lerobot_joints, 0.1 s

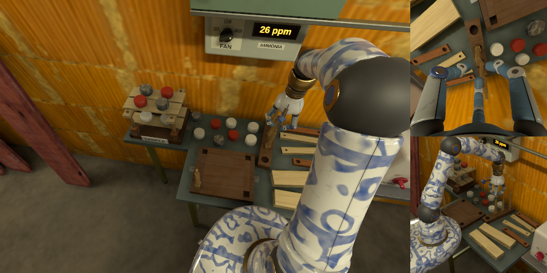R joints -13 25 -10 98 6 58 -46, 520 48 999, -1 1 -100, 68 74 0, 29, tips 0 -23 146, 20 12 146, -19 11 146. Torso joints 542. Base. Head 18 55. Camera 9 173 1556, 55 17 -82, 30 -95 0
{"j1.pos": -13.4, "j2.pos": 24.6, "j3.pos": -10.1, "j4.pos": 98.3, "j5.pos": 5.7, "j6.pos": 57.9, "j7.pos": -46.2, "grip.pos": 21, "thumb_x.pos": 0.0, "thumb_y.pos": -22.6, "thumb_z.pos": 146.0, "index_x.pos": 20.1, "index_y.pos": 11.6, "index_z.pos": 146.4, "middle_x.pos": -19.4, "middle_y.pos": 11.2, "middle_z.pos": 146.5, "t1.pos": 542.2, "forward.pos": 0.0, "left.pos": 0.0, "turn_left.pos": 0.0, "pan.pos": 17.7, "tilt.pos": 55.0}

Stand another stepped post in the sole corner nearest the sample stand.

{"j1.pos": -13.4, "j2.pos": 25.1, "j3.pos": -10.2, "j4.pos": 98.0, "j5.pos": 5.4, "j6.pos": 57.8, "j7.pos": -46.0, "grip.pos": 21, "thumb_x.pos": 0.0, "thumb_y.pos": -22.7, "thumb_z.pos": 146.0, "index_x.pos": 20.2, "index_y.pos": 11.6, "index_z.pos": 146.4, "middle_x.pos": -18.8, "middle_y.pos": 11.1, "middle_z.pos": 146.2, "t1.pos": 542.2, "forward.pos": 0.0, "left.pos": 0.0, "turn_left.pos": 0.0, "pan.pos": 17.6, "tilt.pos": 55.0}
